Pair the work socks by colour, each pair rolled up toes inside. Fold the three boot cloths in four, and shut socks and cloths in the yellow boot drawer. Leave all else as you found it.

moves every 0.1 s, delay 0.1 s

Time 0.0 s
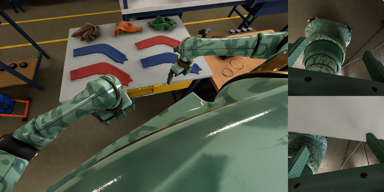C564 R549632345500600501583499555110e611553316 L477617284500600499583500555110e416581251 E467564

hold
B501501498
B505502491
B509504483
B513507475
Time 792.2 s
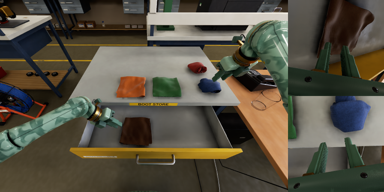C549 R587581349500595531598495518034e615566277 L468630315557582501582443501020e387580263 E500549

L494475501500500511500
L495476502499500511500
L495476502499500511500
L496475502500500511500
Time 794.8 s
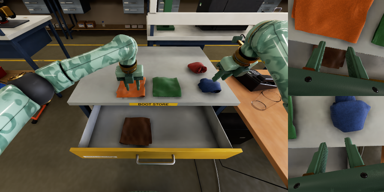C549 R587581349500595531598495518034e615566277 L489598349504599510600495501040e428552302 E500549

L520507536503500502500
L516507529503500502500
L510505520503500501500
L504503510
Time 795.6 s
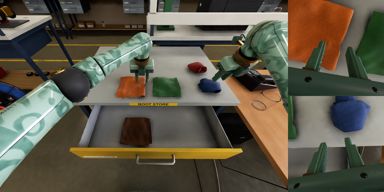C549 R587581349500595531598495518034e615566277 L499601367500599514600500501040e453549303 E500549

L499504500
L499508500
L499513501
L500516502
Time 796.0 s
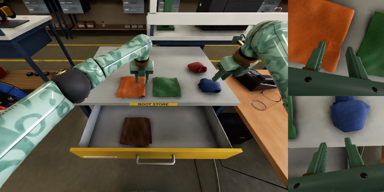C549 R587581349500595531598495518034e615566277 L498604367500599514600500501040e453551303 E500549

L499518502
L499518501
L500514500
L500509500
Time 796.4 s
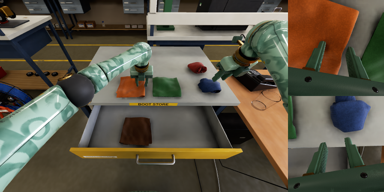C549 R587581349500595531598495518034e615566277 L498612368500599514600500501040e456554302 E500549

L500504500
hold
hold
hold
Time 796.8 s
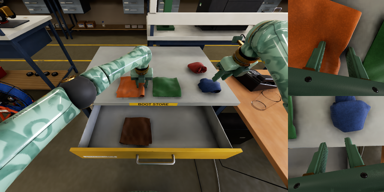C549 R587581349500595531598495518034e615566277 L498613368500599514600500501040e456554302 E500549

hold
L500501500
hold
L500501500
L500502500
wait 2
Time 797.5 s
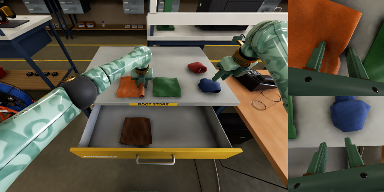C549 R587581349500595531598495518034e615566277 L498614368500599514600500501040e457554302 E500549

hold
L500502500500500500460
hold
hold
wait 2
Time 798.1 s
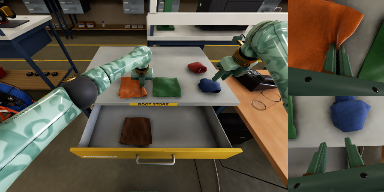C549 R587581349500595531598495518034e615566277 L498614368500599514600500501003e457554302 E500549

hold
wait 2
L499499499
L498495499
L497489499
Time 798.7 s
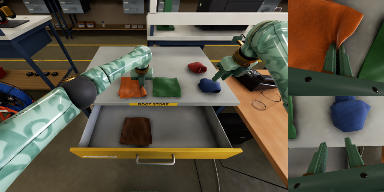C549 R587581349499595531598495518034e615566277 L498613368500599514600500501003e456554302 E500549

L496485499
L495484499
L495484499
L494485499
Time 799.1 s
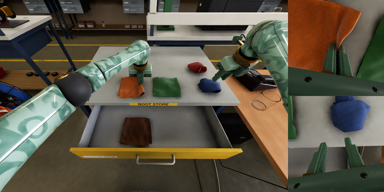C549 R587581349500595531598495518034e615566277 L496607368500599514600500501003e453553302 E500549

L493485499
L493485499
L493486499
L494489499
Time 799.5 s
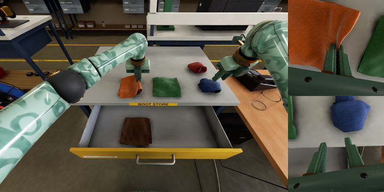C549 R587581349500595531598495518034e615566277 L494601368500599514600500501003e449550303 E500549

L495493499
L497496499
hold
hold
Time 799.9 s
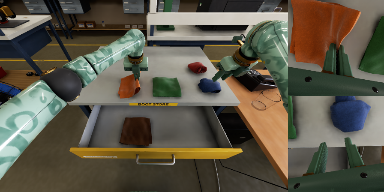C549 R587581349500595531598495518034e615566277 L492598368500599514600500501003e446549304 E500549

hold
L497496499
L494491499
L490486499
L488483499
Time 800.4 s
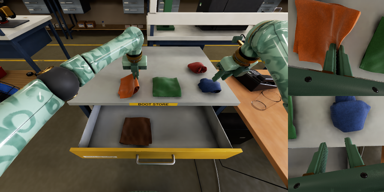C549 R587581349500595531598495518034e615566277 L490596367500599514600500501003e445549304 E500549

L487481499
L487481499
L486482498
L486482498
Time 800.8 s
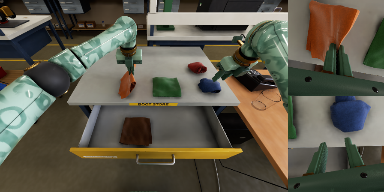C549 R587581349499595531598495518034e615566277 L484588367500599514600500501003e439546304 E500549

L485482498
L485483498
L485483497
L484482497
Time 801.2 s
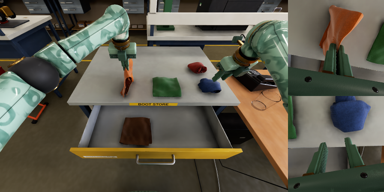C549 R587581349499595531598495518034e615566277 L477580366500599514600500501003e432541304 E500549

L486483496
L487483496499500499500
L487482495498500500500
L488482494497500500500
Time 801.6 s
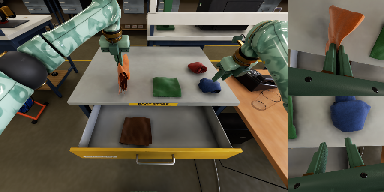C549 R587581349499595531598495518034e615566277 L472573365501599513600499501003e428539304 E500549

L491485494
L493490496
L497495498
L499498499499500500500
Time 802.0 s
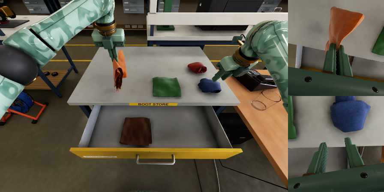C549 R587581349500595531598495518034e616566277 L468568363500599511600500501003e425535303 E500549

L500499499
hold
hold
hold
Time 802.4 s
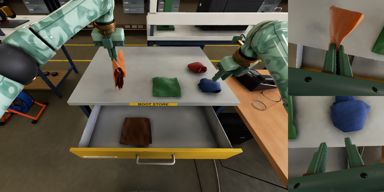C549 R587581349500595531598495518034e615566277 L468568363500599510600500501003e425534303 E500549

hold
hold
hold
hold
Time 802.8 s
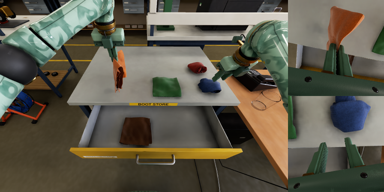C549 R587581349500595531598495518034e615566277 L468568363500599510600500501003e425534303 E500549

hold
hold
hold
hold
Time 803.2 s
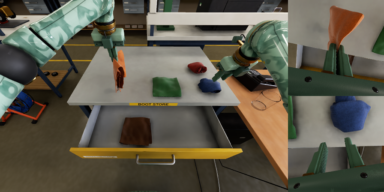C549 R587581349500595531598495518034e615566277 L468568363500599510600500501003e425534303 E500549

hold
hold
hold
hold
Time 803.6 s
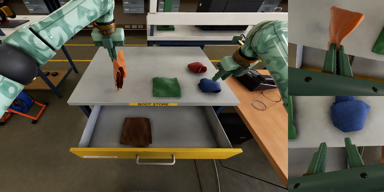C549 R587581349500595531598495518034e615566277 L468568363500599510600500501003e425534303 E500549

hold
hold
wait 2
L499499498
L496498493
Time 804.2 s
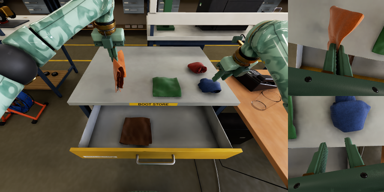C549 R587581349500595531598495518034e615566277 L468568363500599510600500501003e425534303 E500549

L491497486
L486497478498500500500
L482497473
L481497472497500500500
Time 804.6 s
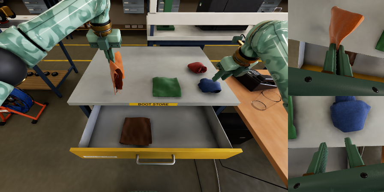C549 R587581349499595531598495518034e615566277 L465567358500599510600500501003e418534301 E500549

L481498471
L481499470497500500500
L481499470497500500500
L481500471497500501500
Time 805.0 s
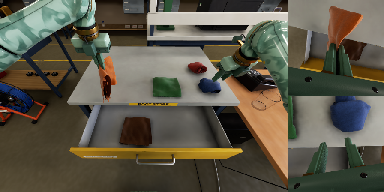C549 R587581349499595531598495518034e615566277 L456567344500600507600500501003e401532294 E500549

L482502470497500501500
L483503470497500500500
L483505470
L483508471498500500500
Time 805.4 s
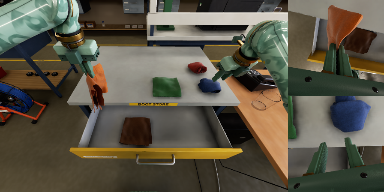C549 R587581349499595531598495518034e615566277 L448568331500600504600500501003e391532286 E500549

L483510472497500500500e480508482
L483513473
L483516476498500500500
L485522482498500500500
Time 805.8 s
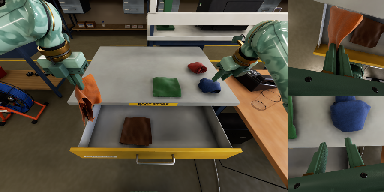C549 R587581349499595531598495518034e615567277 L441573320500600502600500501003e382536277 E500549

L488527488
L491530493
L494530496
L497525497
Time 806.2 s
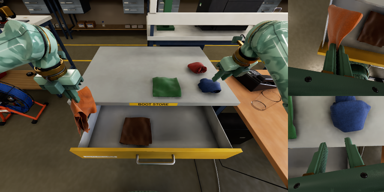C549 R587581349499595531598495518034e615567277 L436584315500600500600500501003e379541273 E500549

L498517498
L499508499
hold
hold
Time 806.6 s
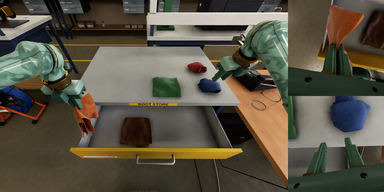C549 R587581349500595531598495518034e615567277 L435592314500600500600500501003e378546271 E500549

hold
hold
hold
hold
hold
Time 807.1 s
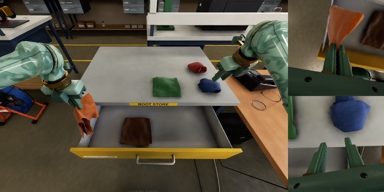C549 R587581349500595531598495518034e615567277 L435592314500600500600500501003e378546271 E500549

hold
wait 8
L499504500
L499509500
L499514500
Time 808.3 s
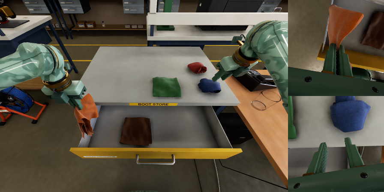C549 R587581349500595531598495518034e615567277 L435594315500600500600500501003e378547271 E500549

L499518500
L499519500
L499519500500501501500
L500519499
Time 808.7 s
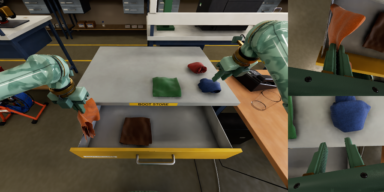C549 R587581349500595531598495518034e615567277 L435602315499600500600501500003e378551270 E500549

L500519499500500501500e503513500
L502518500500499502500
L505517500500500504500
L509515500501500506500
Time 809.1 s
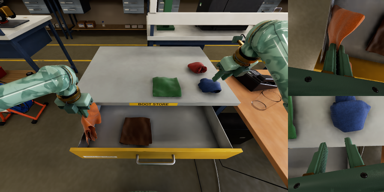C549 R587581349500595531598495518034e616566277 L435609315497600500600503501003e379555271 E500549

L511513499501500506500
L512512499500500507500
L513512500500500508500
L514512500500500508500
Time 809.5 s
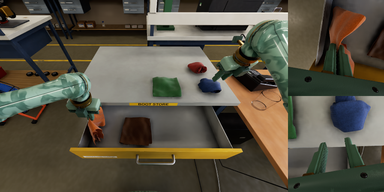C549 R587581349500595531598495518034e616566277 L440615315487599500599513501003e384558276 E500549

L513512499500500508500
L513511499500500508500
L513511500500500508500
L514511500500500508500
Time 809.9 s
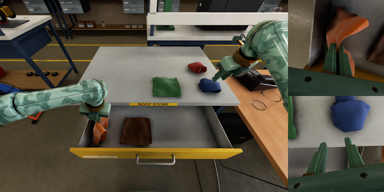C549 R587581349500595531598495518034e616566277 L447621315473596499596527501003e396560286 E500549

L514511500501500507500
L514511499501500507500
L514510499500500508500
L514510500500500508500
